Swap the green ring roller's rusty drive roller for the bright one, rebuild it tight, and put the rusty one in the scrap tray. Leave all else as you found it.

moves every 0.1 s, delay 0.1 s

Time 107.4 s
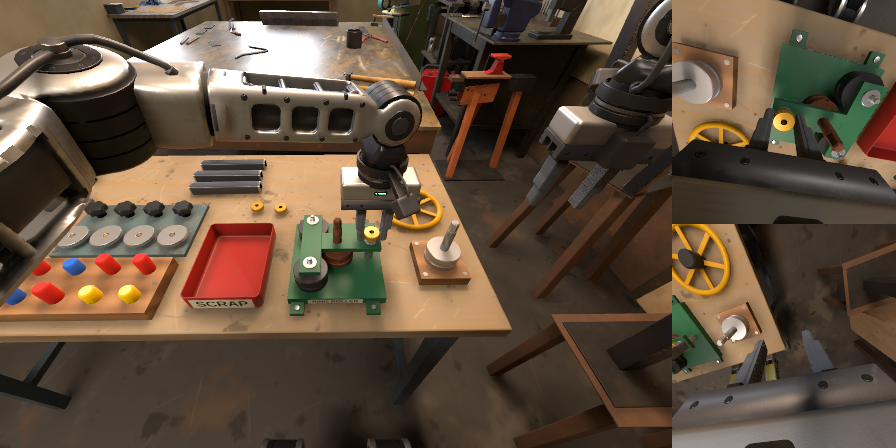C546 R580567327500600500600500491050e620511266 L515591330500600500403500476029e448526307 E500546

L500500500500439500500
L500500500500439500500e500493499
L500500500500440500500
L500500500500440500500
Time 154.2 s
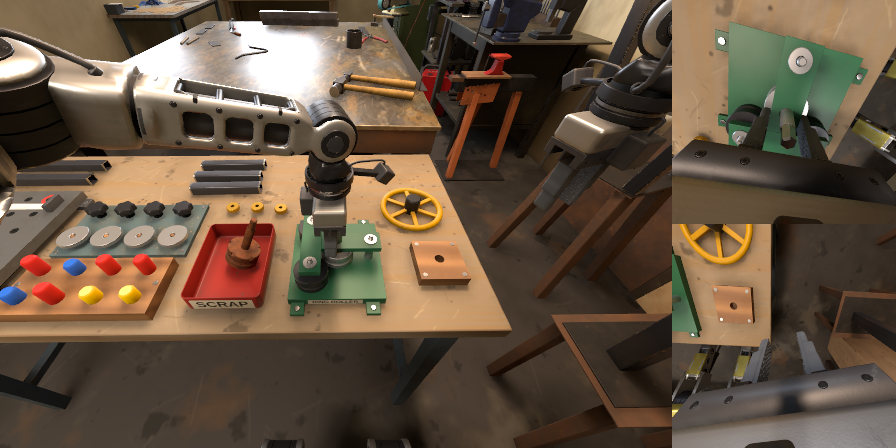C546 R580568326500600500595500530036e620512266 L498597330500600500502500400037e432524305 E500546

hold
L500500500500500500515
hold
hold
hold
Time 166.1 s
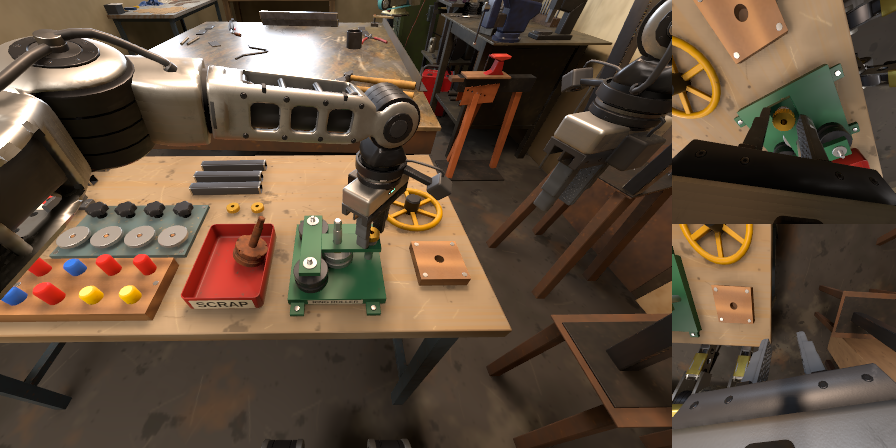C546 R580568327500600500595500530036e620512266 L515592330500600500454500411038e448524307 E500546

L500500500499440500500e502494499
L500500499500439500500
L500499500500439500500
L501500500500440500500e502494499
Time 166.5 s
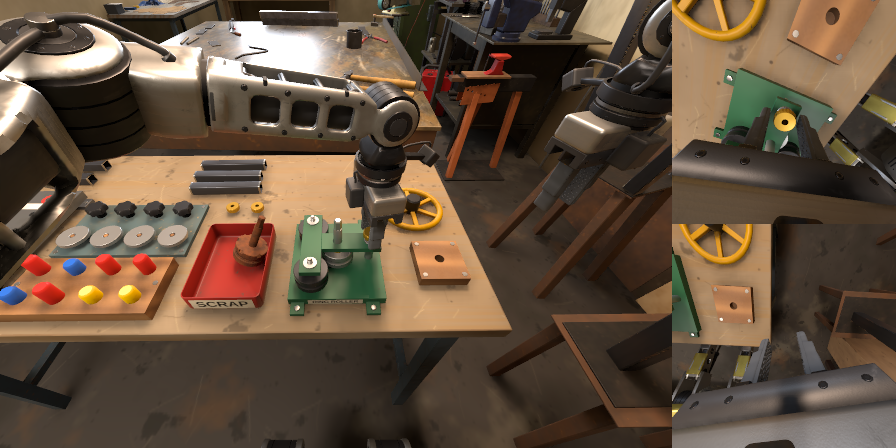C546 R580568326500600500595500530036e620512266 L515591330500600500541500409038e448521306 E500546

L500500500500440500500
L500500500500440500500e503493499
L500500500500440500500
L500500500500440500500e504491498
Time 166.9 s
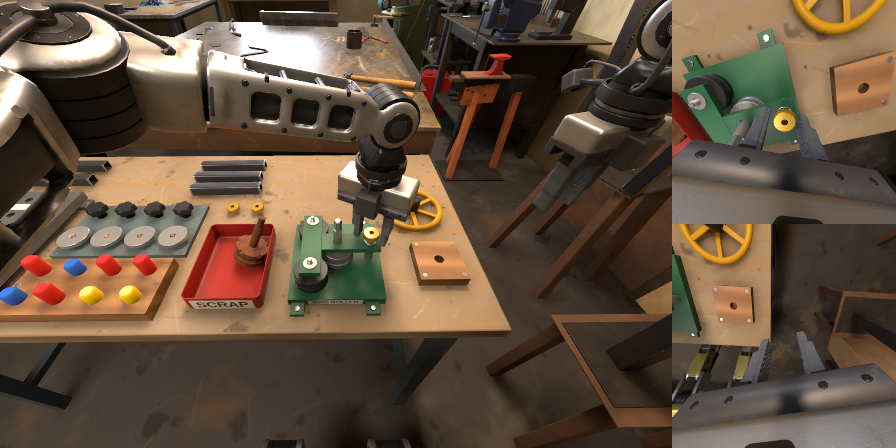C546 R580568327500600500595500530036e620512266 L515592330500600500597500475038e449519306 E500546

L500500500500439500500
L500500500500439500500e504492498
L500500500499440500500
L500499500500440500500e504490497
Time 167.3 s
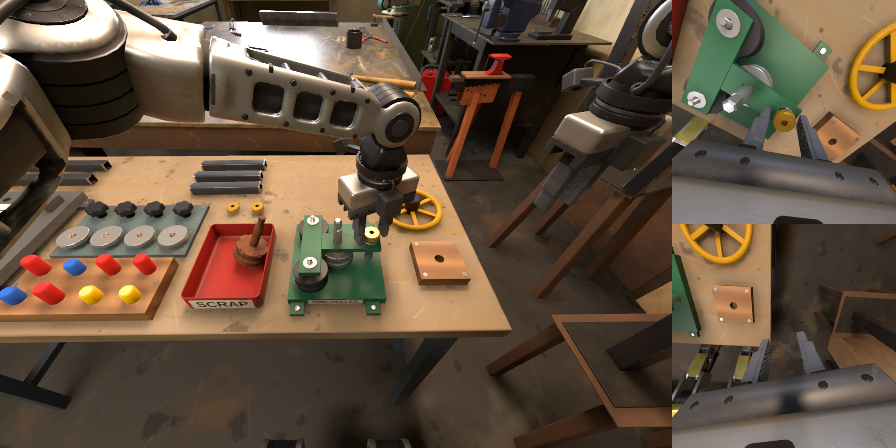C546 R580568326500600500595500530036e620512266 L515592330500600500580500560038e451515305 E500546

L500500500500448500478
L500500500500489500500
L500500500500534500500e496504501
L500500500500556500500
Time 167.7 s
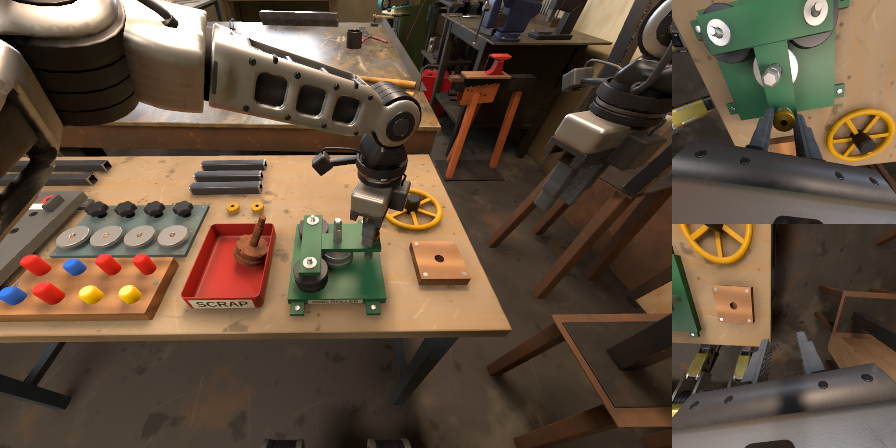C546 R580568327500600500595500530036e620512266 L515592330500600500550500587028e451514305 E500546

L500500500500560500500e496508502
L500500500500561500500
L500500500500561500500e496508502
L500501499500560500500
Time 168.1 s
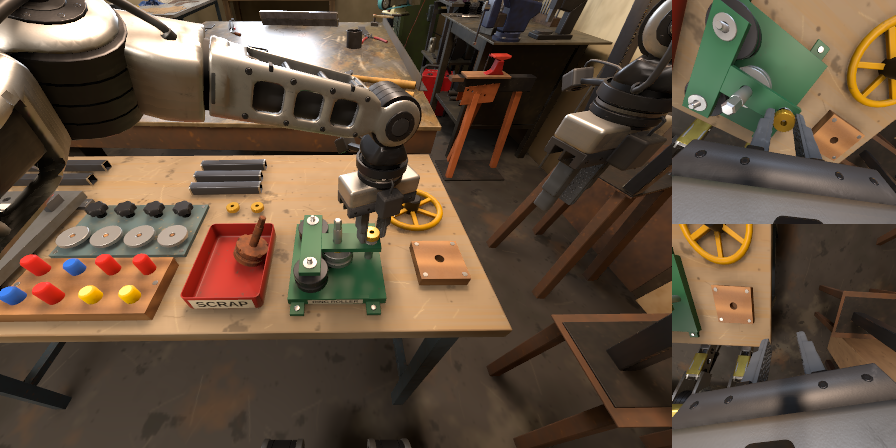C546 R580568326500600500595500530036e620512266 L515592330500600500599500516027e450518306 E500546

L499501499500560500500e497505501
L499500499500561500500
L499500499500561500500
L499500500500560500500e498505501
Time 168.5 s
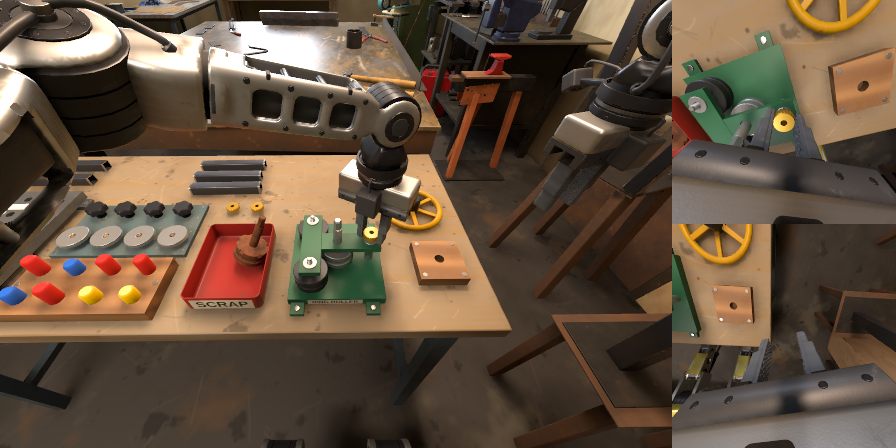C546 R580568326500600500595500530036e620512266 L515592330500600500574500433027e449521306 E500546

L499501500500560500500
L499501500500560500500
L499501500500560500500e499505501
L498501500500561500500
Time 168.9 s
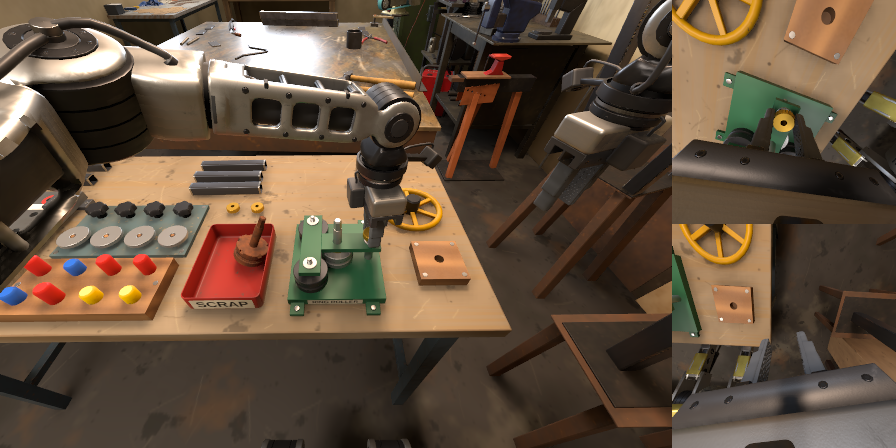C546 R580568327500600500595500530036e620512266 L516592330500600500494500400027e448523307 E500546

L498501500500561500500
L498501500500560500500e500504501
L499501501500560500500
L499501501500560500500
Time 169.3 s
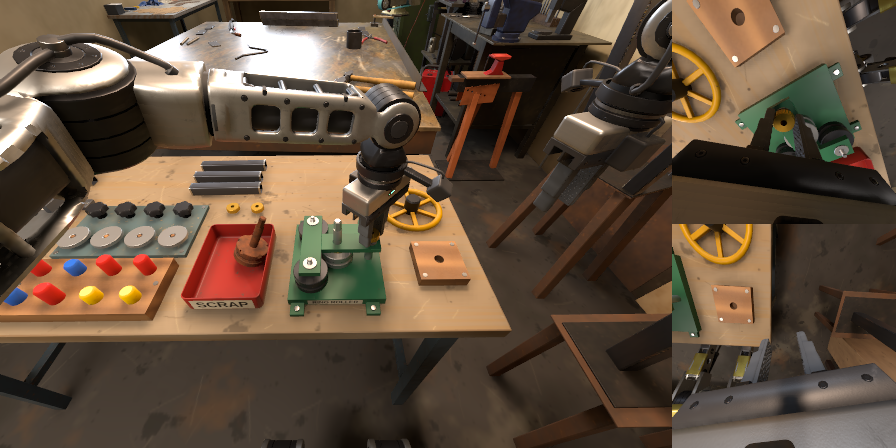C546 R580568327500600500595500530036e620512266 L516592330500600500418500443027e448526307 E500546

L499501501500560500500e499502500
L499501501500560500500
L499501501500561500500
L499501501500561500500e498503500
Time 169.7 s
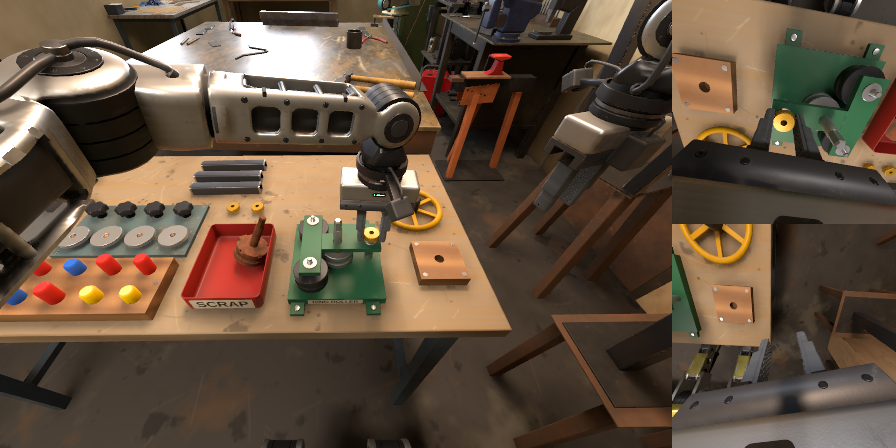C546 R580568327500600500595500530036e620512266 L515592330500600500404500528027e447527307 E500546

L499501501500552500511
L499501501500510500500
L500500500500466500500e501498500
L501499499500444500500
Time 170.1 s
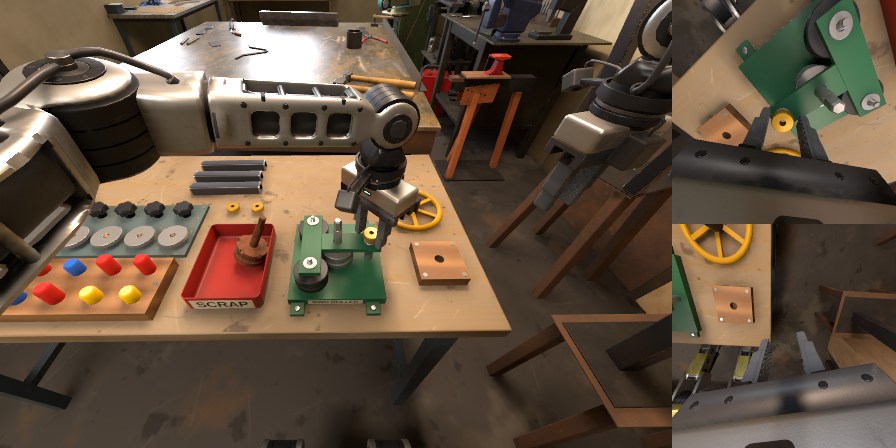C546 R580568327500600500595500530036e620512266 L515592330500600500423500563038e447527307 E500546

L501500499500440500500e502496500
L500500500500440500500
L500500500500440500500e500494499
L500500500500439500500
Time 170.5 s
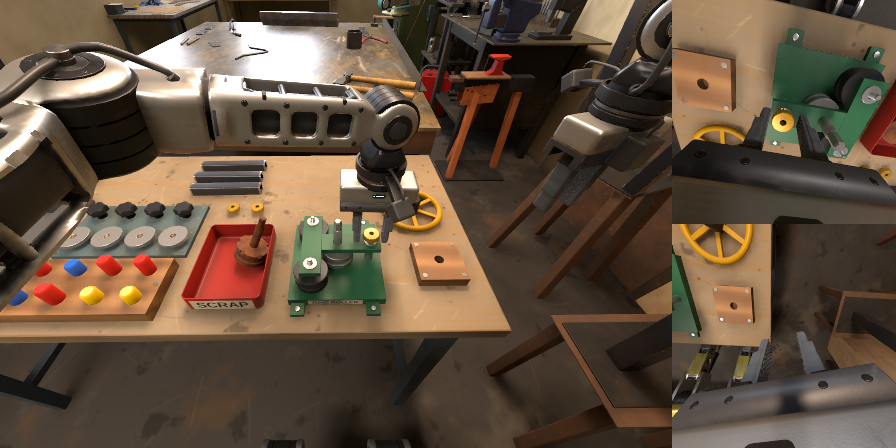C546 R580568327500600500595500530036e620512266 L515592330500600500402500480038e447526307 E500546

L500500500500439500500
L500499500500440500500e502495500
L500500500500440500500
L501500500500440500500e501494499
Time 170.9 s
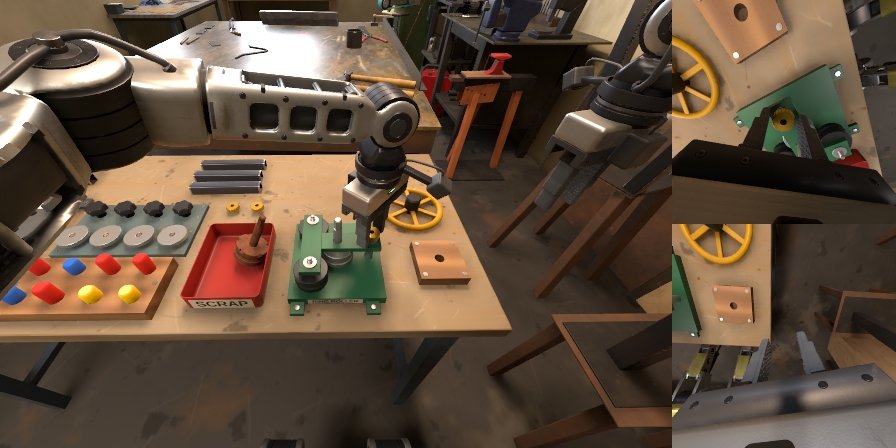C546 R580568327500600500595500530036e620512266 L515592330500600500454500411038e448524307 E500546

L500501500500440500500
L500499500500440500500e502493499
L500500500499439500500
L500500500500439500500
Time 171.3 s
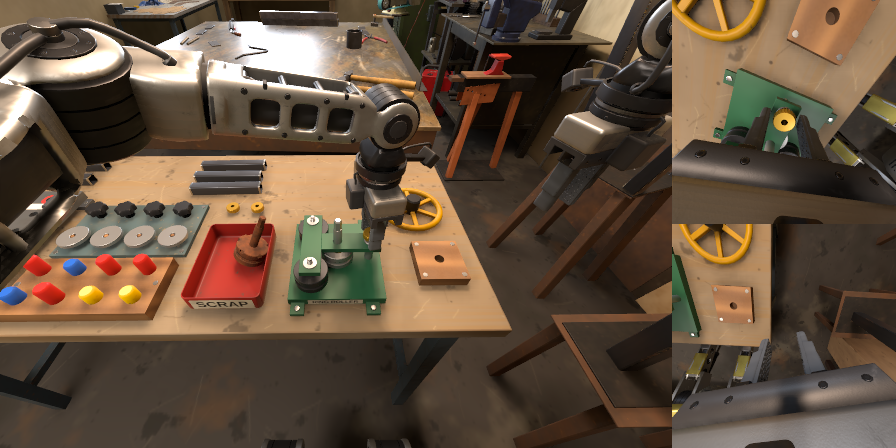C546 R580568326500600500595500530036e620512266 L515592330500600500541500409038e448521306 E500546

L500500500500440500500e503493499
L500500500500440500500
L500500500500440500500
L500500500499440500500e503492498
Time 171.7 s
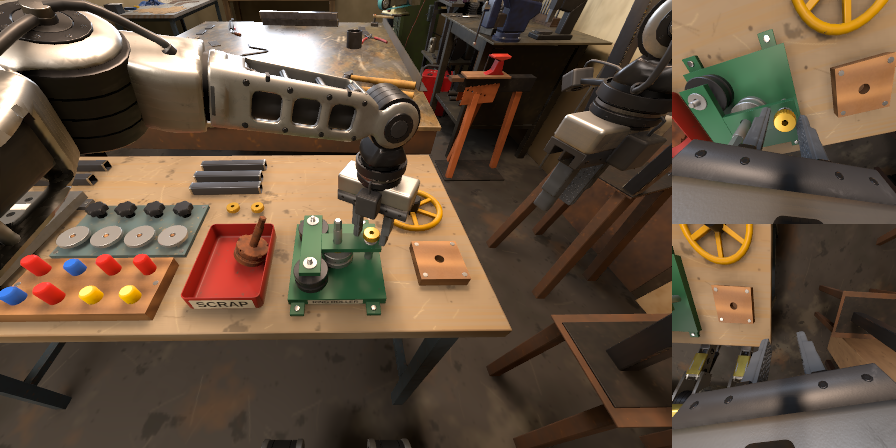C546 R580568327500600500595500530036e620512266 L515592330500600500597500475038e449519306 E500546

L500500500500440500500
L501499500500439500500
L500500499500439500500e503491498
L500500500500440500500
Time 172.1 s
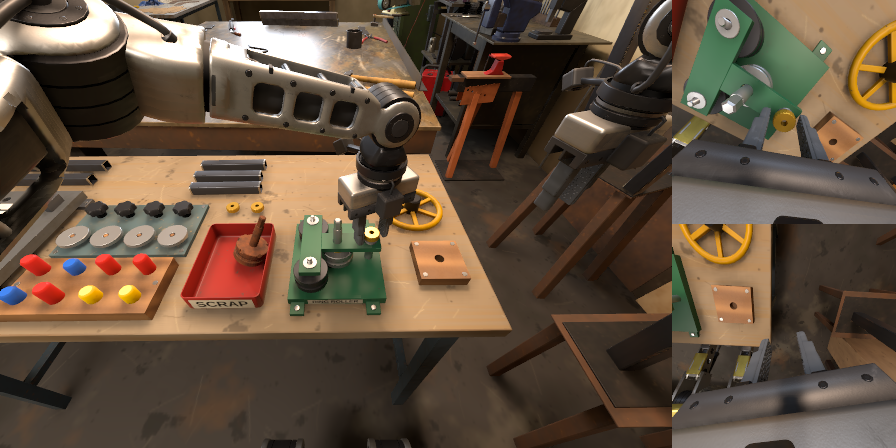C546 R580568327500600500595500530036e620512266 L515592330500600500580500561038e451515305 E500546

L500500500500444500500
L500500500500465500500e503494498
L500500500500487500500
L500500500
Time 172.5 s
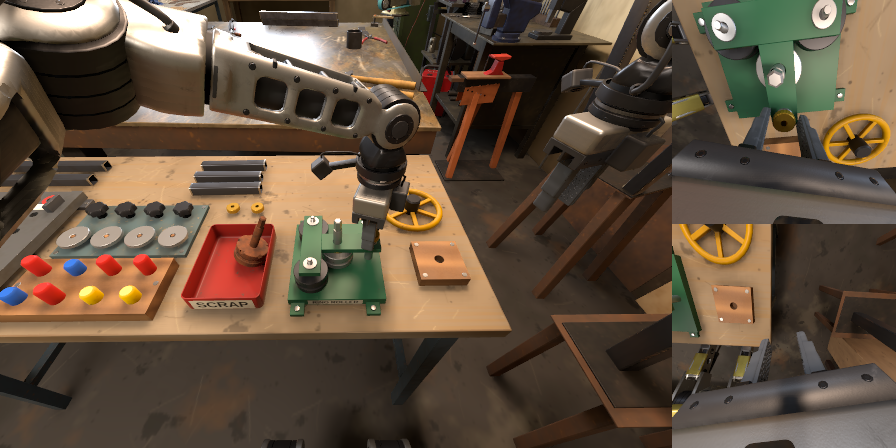C546 R580568326500600500595500530036e620512266 L515592330500600500527500596038e452513304 E500546

hold
L500500500500505500478
L500500500500525500500
L500500500500547500500
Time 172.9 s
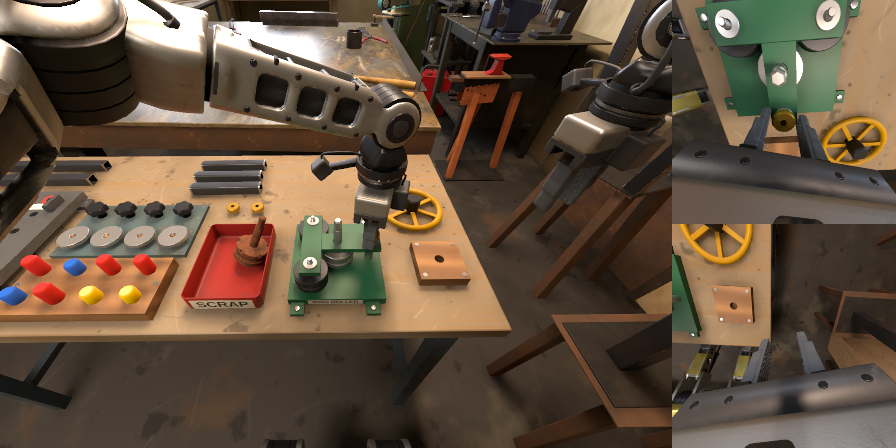C546 R580568327500600500595500530036e620512266 L515592330500600500533500594029e452514305 E500546

L500500500500558500500e496508502
L500500500500560500500
L500500500500561500500e497508502
L500500500500561500500
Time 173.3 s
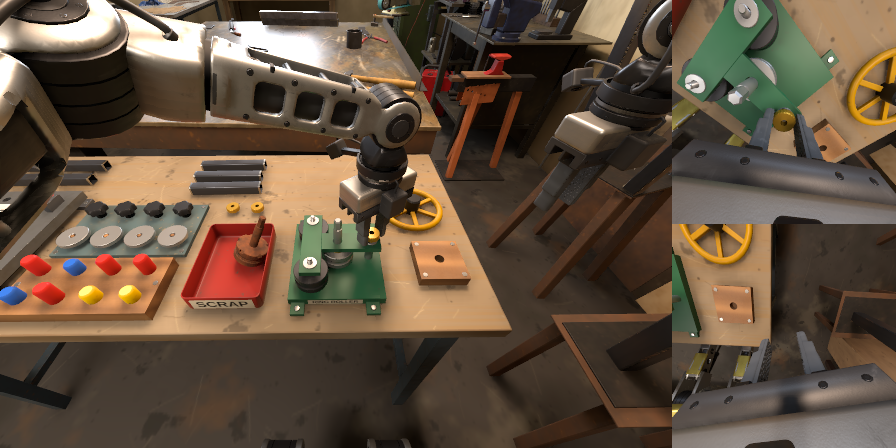C546 R580568326500600500595500530036e620512266 L515592330500600500593500538029e450518306 E500546

L499500500500560500500e496505501
L499500500500560500500
L499500500500560500500
L499500500500560500500e498505501
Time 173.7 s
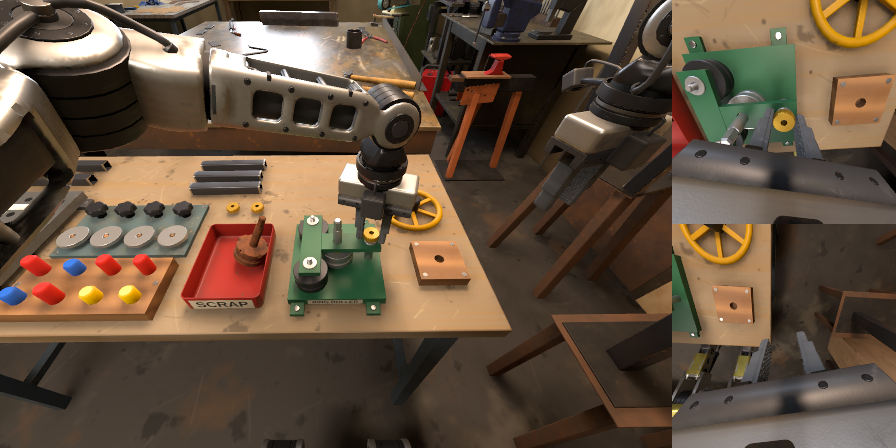C546 R580568327500600500595500530036e620512266 L515592330500600500587500451029e449521306 E500546

L499500500500561500500
L499500500500561500500
L499500500500560500500e499505501
L499500500500560500500
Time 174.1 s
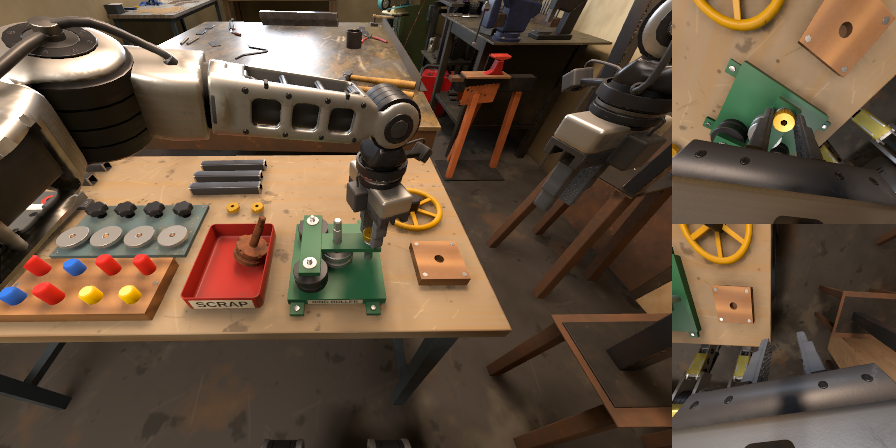C546 R580568326500600500595500530036e620512266 L515592330500600500516500401029e448523307 E500546

L499500500500560500500e498502500
L499500500500560500500
L499500500500561500500
L499500500500561500500e500505501
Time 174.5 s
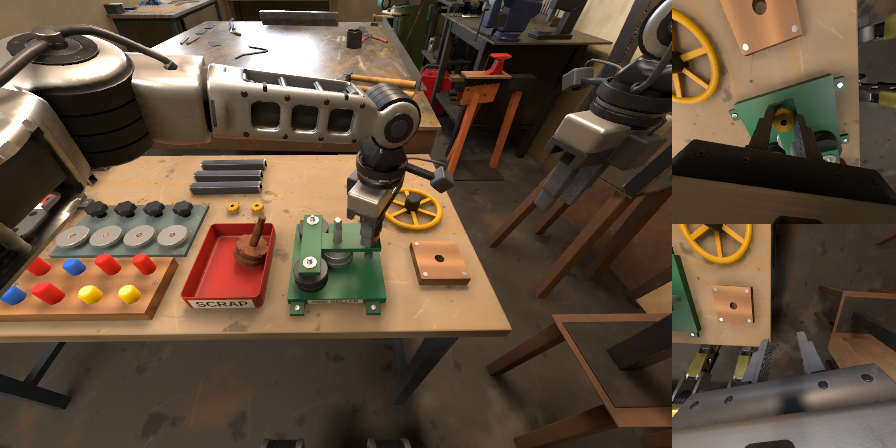C546 R580567326500600500595500530036e620512266 L515592330500600500433500426029e448525307 E500546

L499500500500560500500
L499500500500560500500e499501500
L499500500500560500500
L499500500500561500500
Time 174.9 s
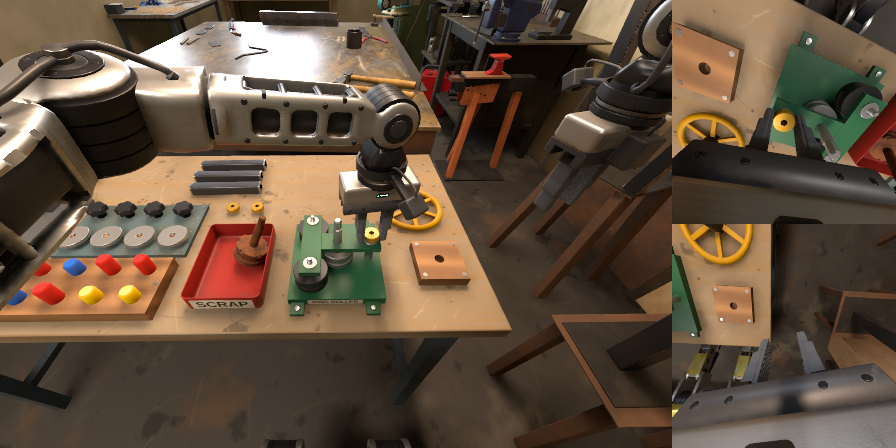C546 R580568326500600500595500530036e620512266 L515592330500600500400500506029e447527307 E500546

L499500500500561500500e498502500
L499500500500552500510
L499500500500510500509
L500500500500466500500e501499500
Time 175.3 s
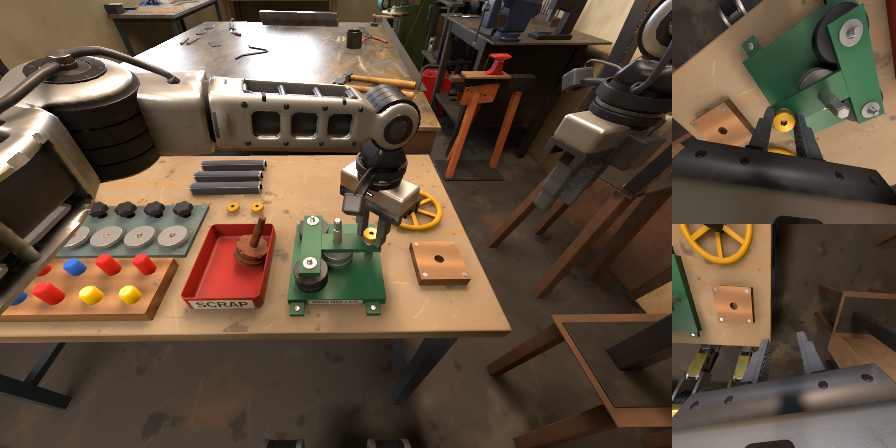C546 R580568327500600500595500530036e620512266 L515592330500600500432500573039e447528307 E500546

L501500500500444500500
L501500500500440500500e502496500
L500500500500440500500
L500500500500440500500e500493499
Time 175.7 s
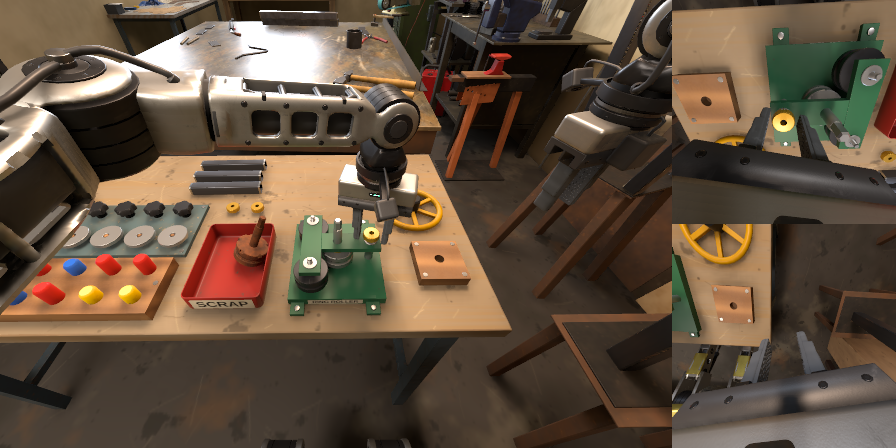C546 R580568327500600500595500530036e620512266 L515593330500600500400500503038e447527307 E500546

L500500500500439500500
L500499500500439500500
L500500500500440500500e502496500
L500500500500440500500
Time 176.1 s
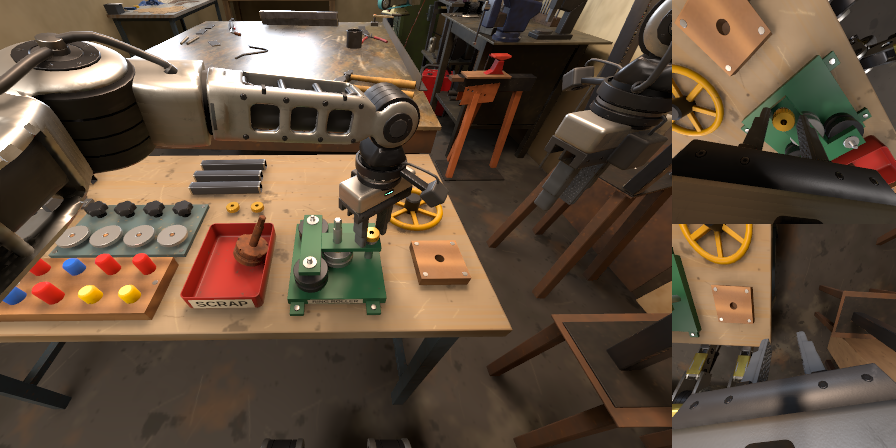C546 R580567326500600500595500530036e620512266 L515592330500600500436500423038e448524307 E500546

L500500500500440500500
L500500500500440500500e501494499
L500500500500440500500
L500500500499440500500e502493499
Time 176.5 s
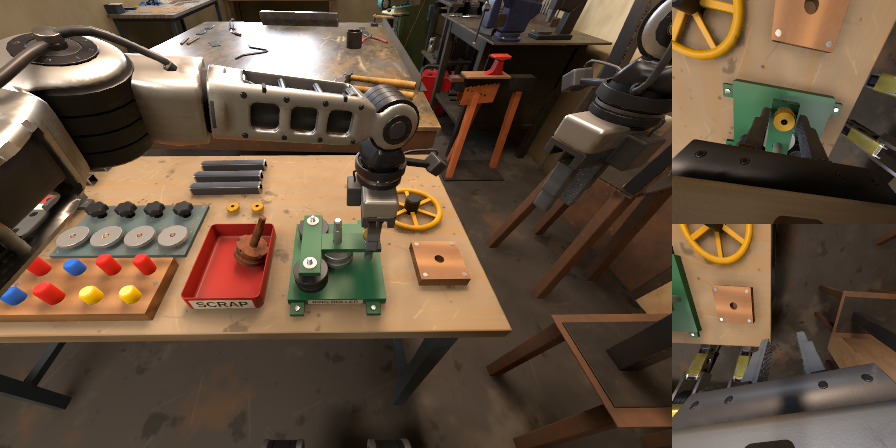C546 R580568326500600500595500530036e620512266 L515592330500600501520501402038e448522306 E500546

L500500500499439500500
L500500500500439500500
L500500499500440500500e503493499
L500500500500440500500
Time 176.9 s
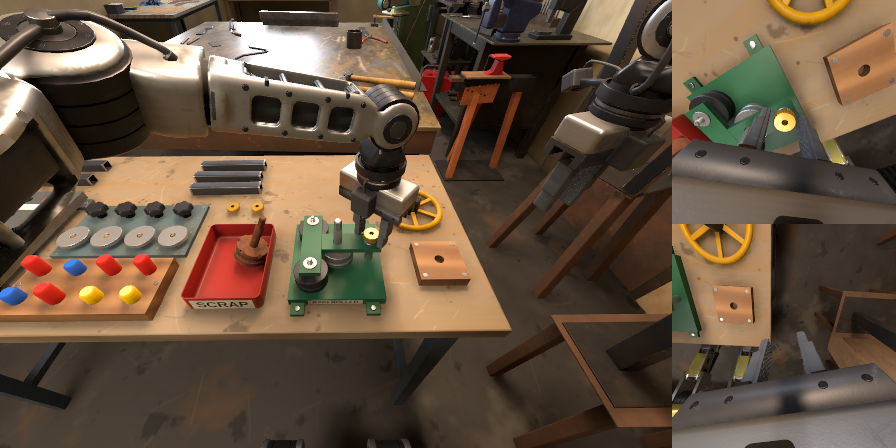C546 R580568327500600500595500530036e620512266 L515593330500600500589500454038e449520306 E500546

L501500500500440500500
L500500500500440500500e502492498
L500499500500439500500
L500500500500439500500e504491498
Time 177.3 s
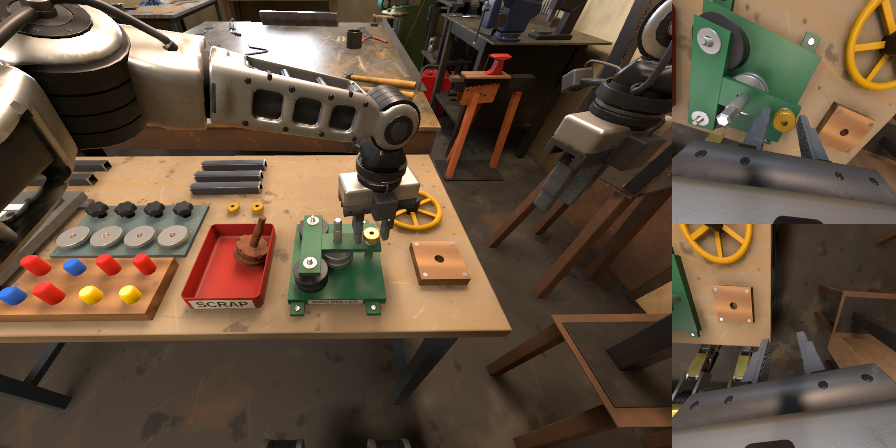C546 R580568326500600500595500530036e620512266 L515592330500600500591500541038e450517305 E500546

L500500500500440500500
L500500500500448500478
L500500500500489500500e501498499
L500500500500534500500
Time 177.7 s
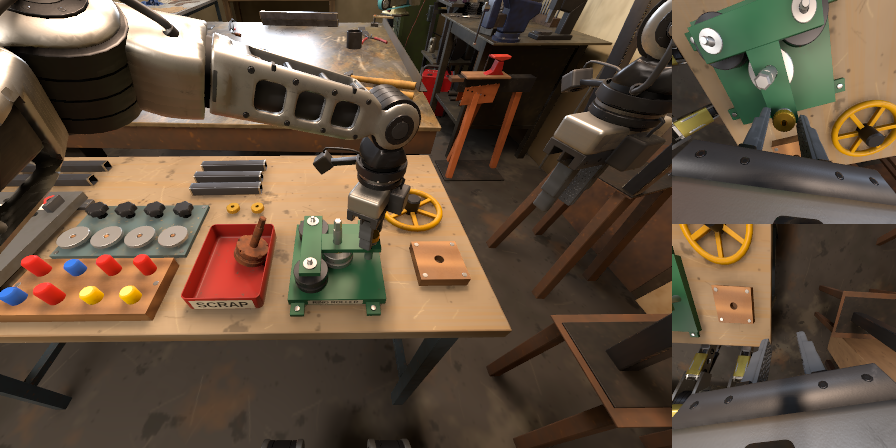C546 R580568327500600500595500530036e620512266 L515592330500600500537500593027e451515305 E500546

L500500500500557500500e496507502
L500500500500561500500
L500500500500560500500
L500500500500560500500e497506501
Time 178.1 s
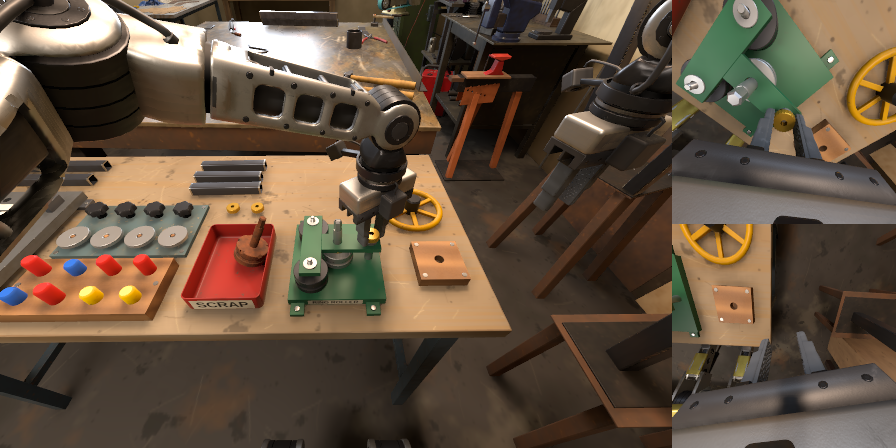C546 R580568327500600500595500530036e620512266 L515593330500600500593500537027e450519306 E500546

L499500500500561500500
L499500500500561500500
L499500500500560500500e498505501
L499500500500560500500
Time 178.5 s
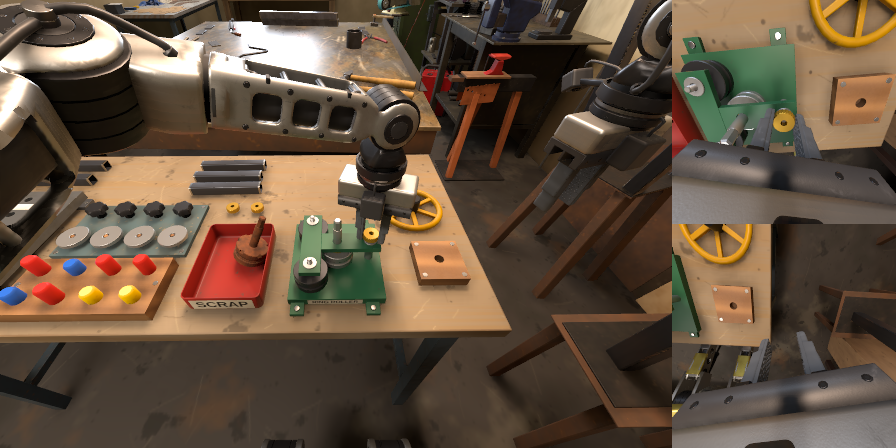C546 R580568326500600500595500530036e620512266 L515592330500600500587500451027e449521306 E500546

L499500500500560500500
L499500500500560500500e499505501
L499500500500561500500
L499500500500561500500
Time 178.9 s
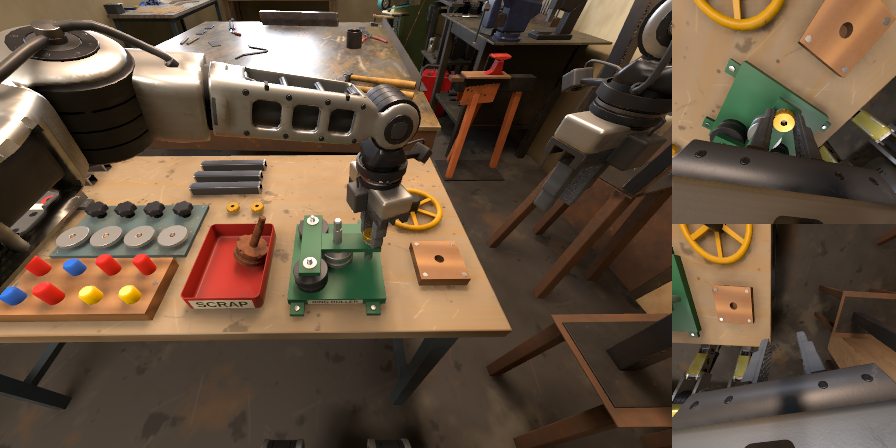C546 R580568327500600500595500530036e620512266 L516592330500600500516500401027e448524307 E500546

L499500500500560500500e498503500
L499500500500560500500
L499500500500560500500
L499500500500560500500e500504501
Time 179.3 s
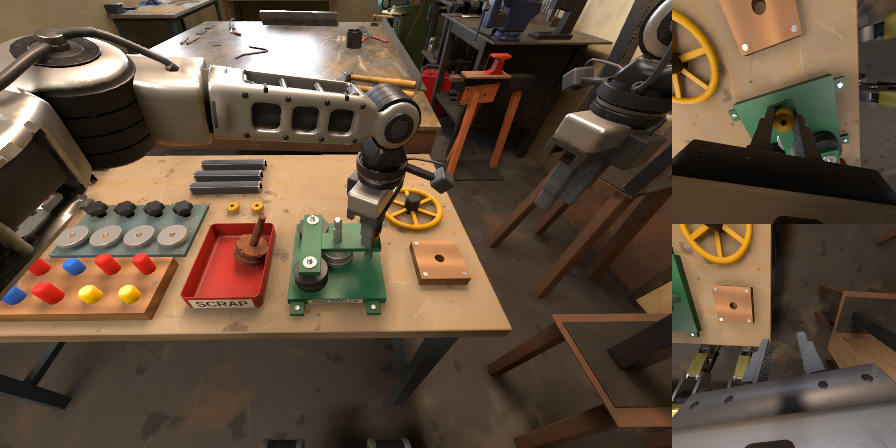C546 R580567326500600500595500530036e620512266 L515592330500600500433500426027e448526307 E500546

L499500501500561500500
L499500501500561500500e499501500
L499500501500560500500
L499500501500560500500
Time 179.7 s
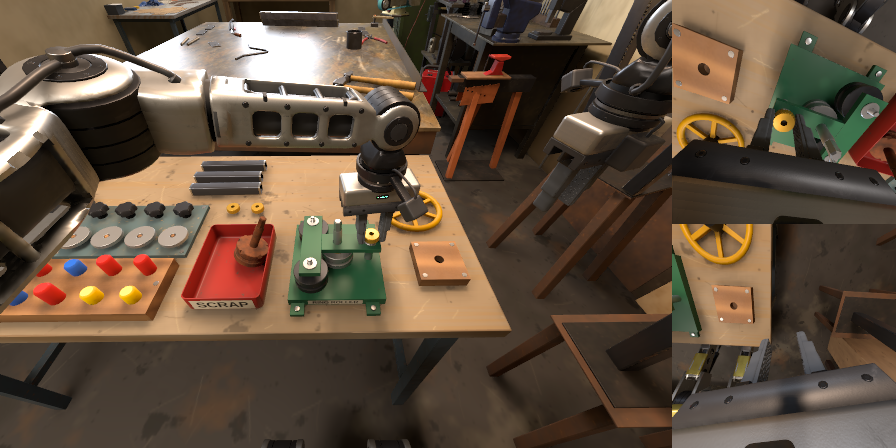C546 R580568327500600500595500530036e620512266 L515593330500600500400500507027e447527307 E500546

L499500501500560500500e499501500
L499500501500556500500
L499500501500536500500
hold
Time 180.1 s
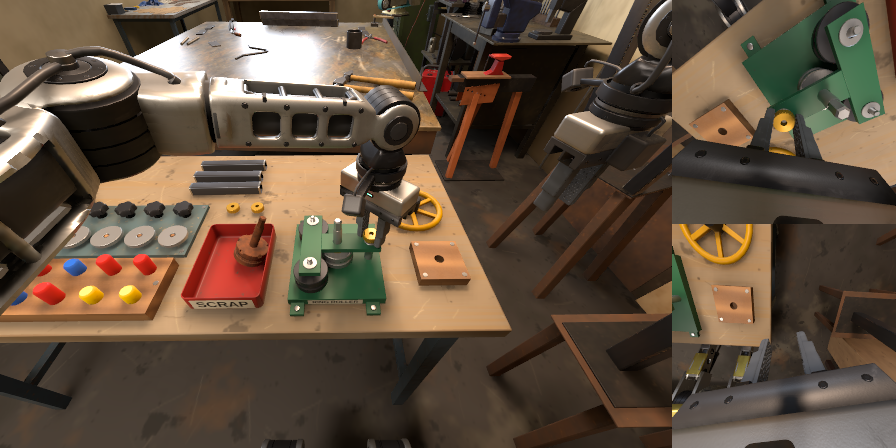C546 R580568327500600500595500530036e620512266 L515593330500600500437500578027e447528307 E500546

L500500500500502500500
hold
L500500500500496500511
L499500500500476500500
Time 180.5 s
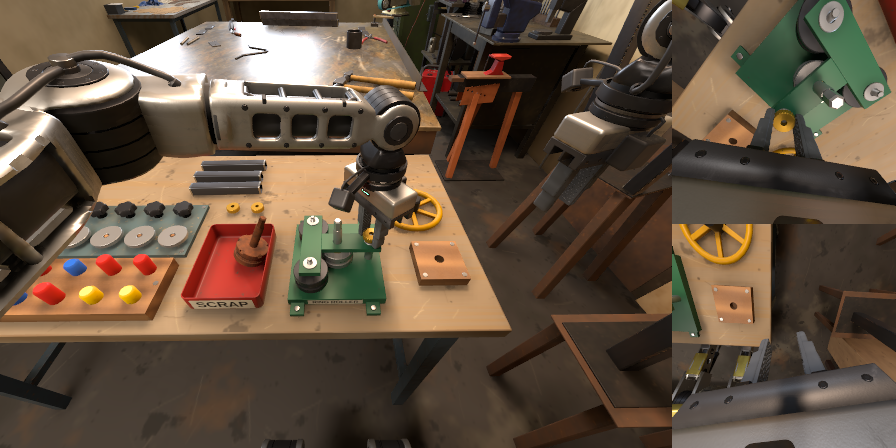C546 R580568327500600500595500530036e620512266 L515593330500600500441500581027e447528307 E500546

L500500500500454500500e501498500
L500500500500444500500
L501500500500443500500e502496500
L500500500500443500500
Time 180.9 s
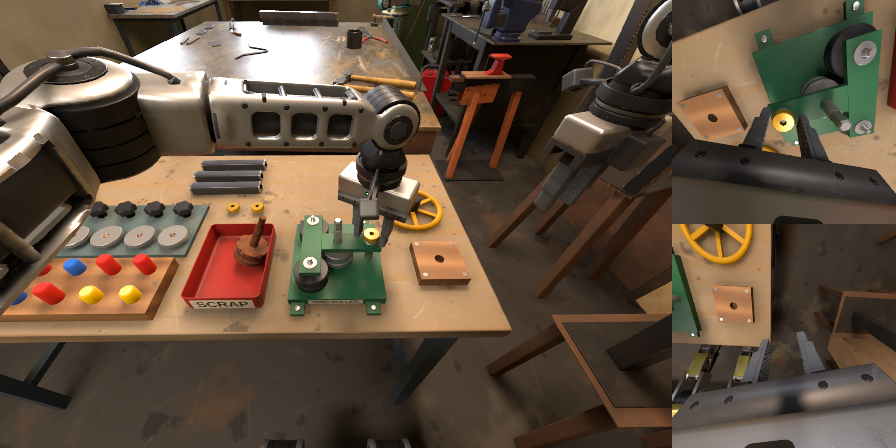C546 R580568326500600500595500530036e620512266 L515593330500600500404500528038e447527307 E500546

L500500500500442500500e502496500
L500501500500442500500
L500500500500443500500e500494499
L500499500500443500500
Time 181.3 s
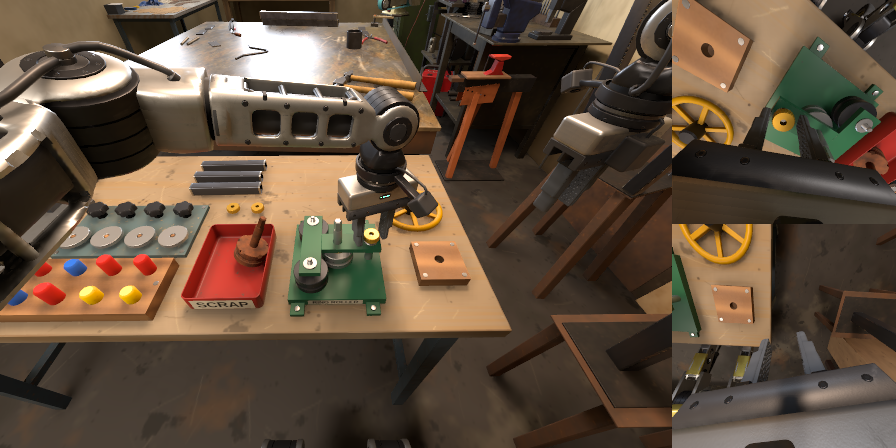C546 R580568326500600500595500530036e620512266 L515593330500600500416500445038e448526307 E500546

L500499500500442500500
L500500500500442500500e502496500
L500500500500443500500
L500500500500443500500e501493499
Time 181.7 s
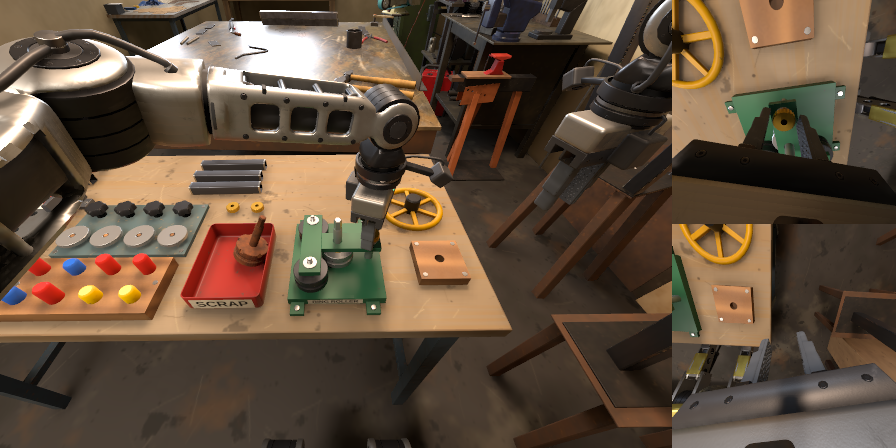C546 R580568327500600500595500530036e620512266 L515593330500600500486500401038e448524307 E500546

L500500500500442500500
L500500500500442500500
L500500500500443500500e502494499
L500500500499443500500
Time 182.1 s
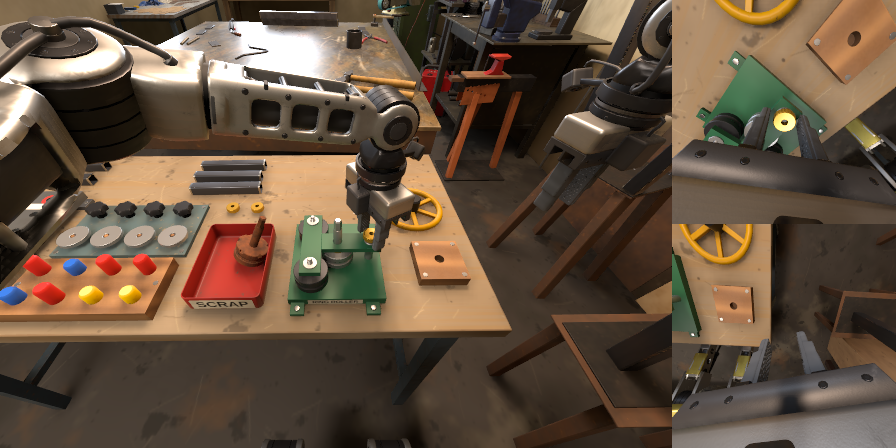C546 R580568327500600500595500530036e620512266 L515593330500600500566500425038e449521306 E500546

L501500500499442500500
L501500500500442500500e503494499
L500500500500442500500
L499500500500443500500e502491498
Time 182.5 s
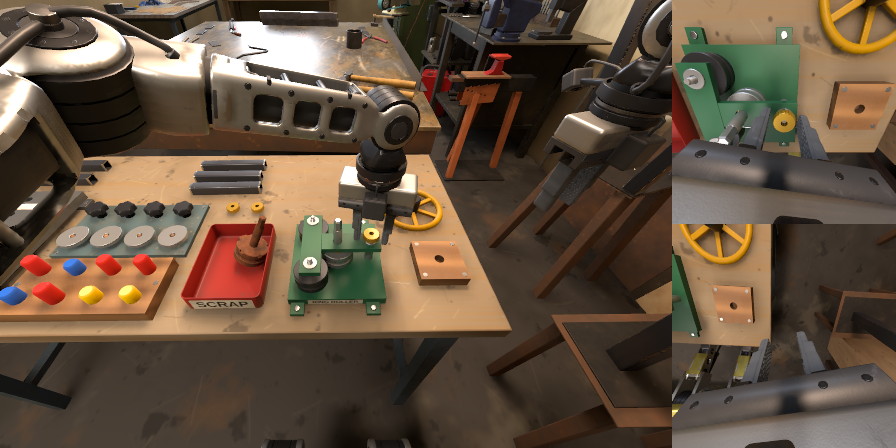C546 R580568327500600500595500530036e620512266 L515593330500600500600500501038e450519306 E500546

L500500500500443500500
L500499500500442500500
L500500499500442500500e503491498
L500500500500443500500
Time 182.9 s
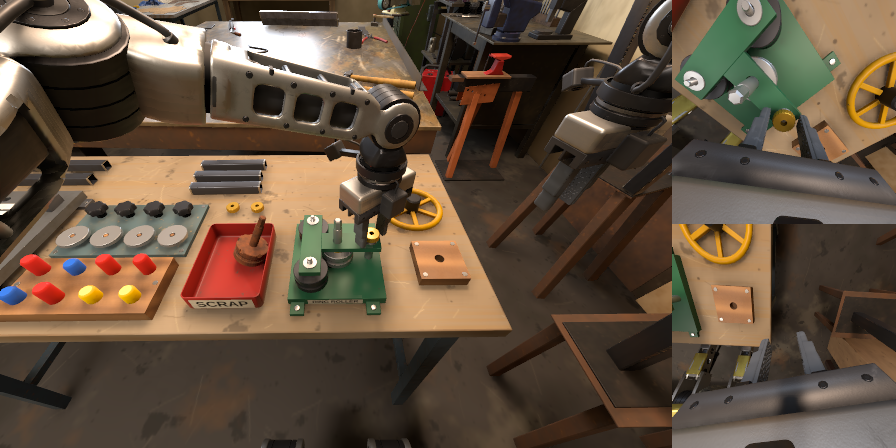C546 R580568326500600500595500530036e620512266 L515592330500600500565500576038e451516305 E500546

L501500500500450500478
L500500500500488500500
L500500500500529500500e497502500
L500500500500549500500
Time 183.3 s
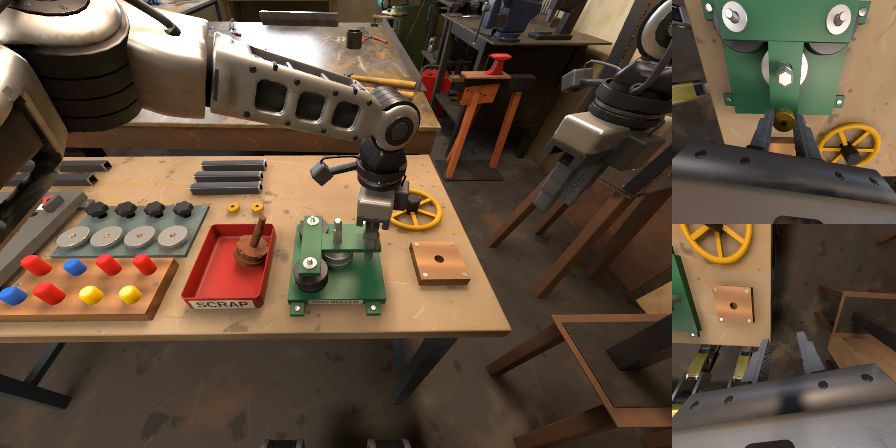C546 R580568326500600500595500530036e620512266 L515593330500600500530500595027e451515305 E500546

L500500500500552500500
L500500500500552500500e498507502
L499500500500553500500
L499500500500553500500
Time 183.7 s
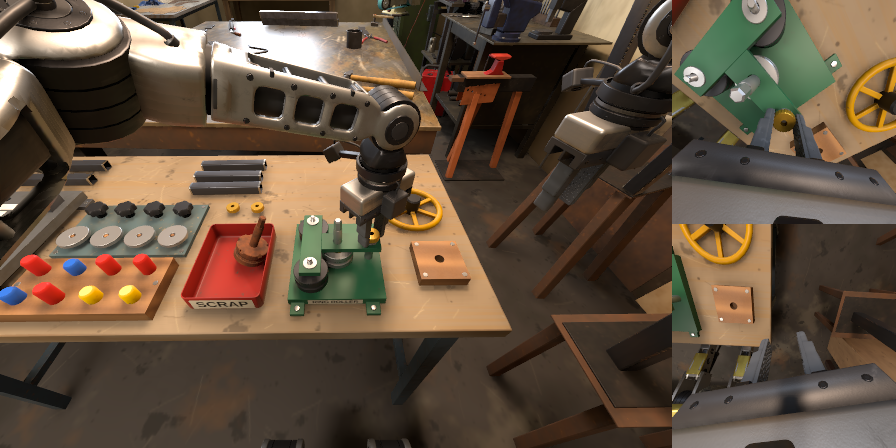C546 R580568327500600500595500530036e620512266 L515593330500600500588500547027e450518306 E500546

L499500500500553500500e497505501
L499500500500552500500
L499500500500552500500
L499500500500552500500e499505501
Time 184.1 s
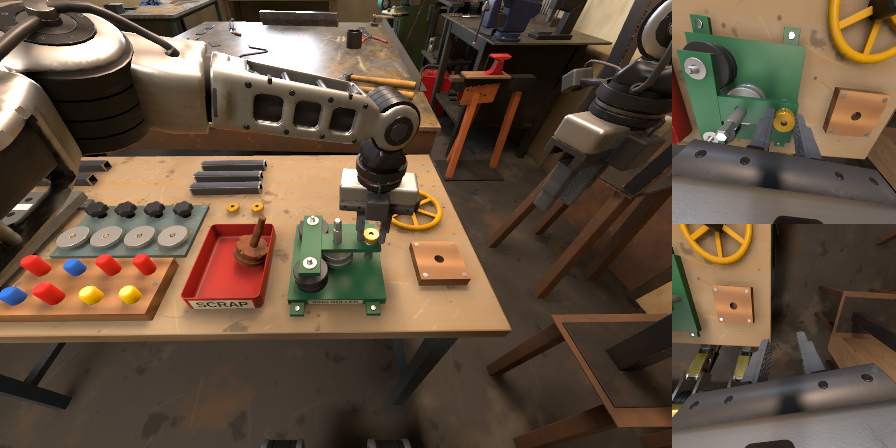C546 R580568327500600500595500530036e620512266 L515593330500600500596500472027e449521306 E500546

L499500500500553500500
L499500500500553500500
L499500500500553500500e499504501
L499500500500552500500
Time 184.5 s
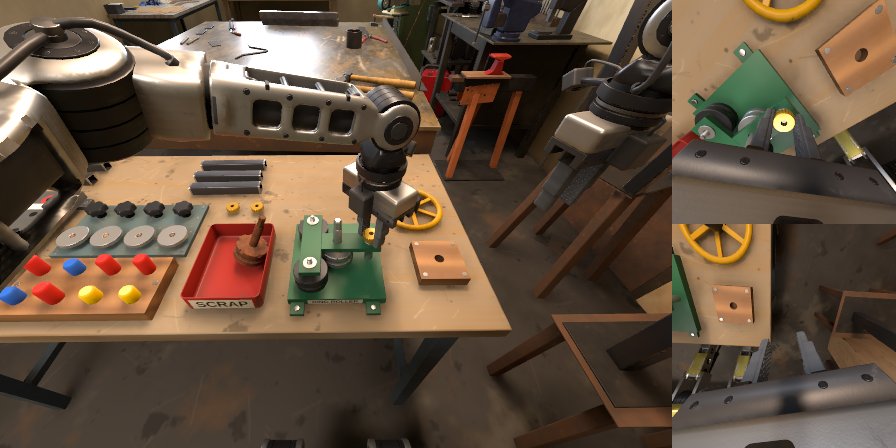C546 R580568326500600500595500530036e620512266 L515593330500600500548500412027e448523307 E500546

L499500500500552500500e498502500
L499500500500553500500
L499500500500553500500
L499500500500552500500e498502500
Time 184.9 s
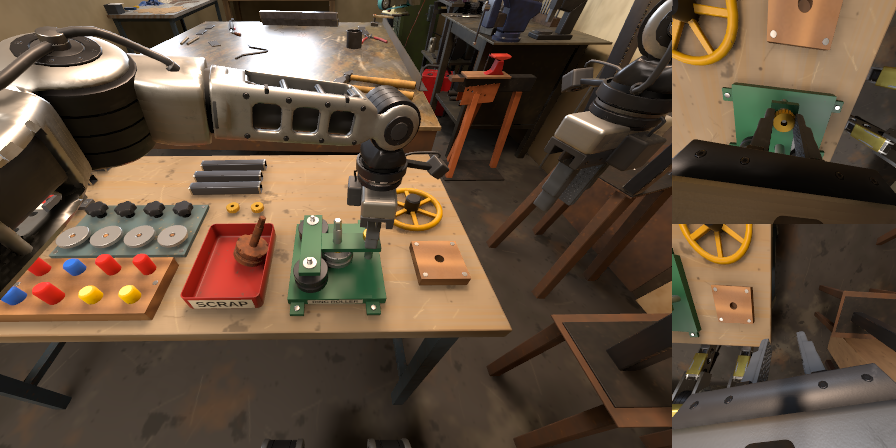C546 R580568326500600500595500530036e620512266 L515593330500600500472500404027e448525307 E500546

L499500500500551500500
L499500500500547500500
L499500500500541500500
L499500500500538500500e499499500
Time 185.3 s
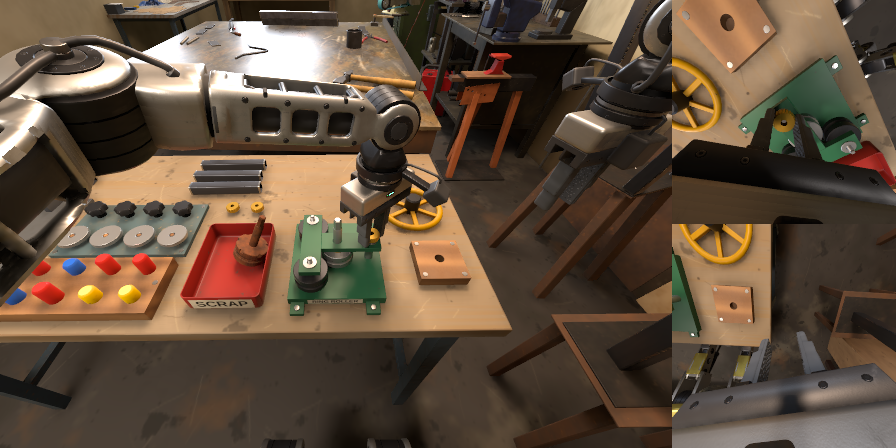C546 R580567326500600500595500530036e620512266 L515592330500600500415500447027e448527307 E500546

L499500500500538500500
L499500500500538500500
L499500500500536500500
L499500500500528500500
